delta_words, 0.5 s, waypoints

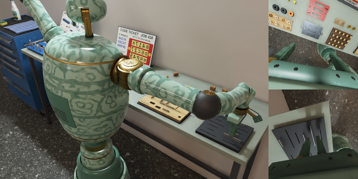R 420 753 798, 0 100 0, -66 0 -75, 20. L -356 458 1497, 0 100 0, 83 0 -56, 110. Base. Camera 1692, -2 54 84, 100 3 0

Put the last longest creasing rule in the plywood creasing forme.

R right 1 down 24 tipaway 0 L right 0 B500500500
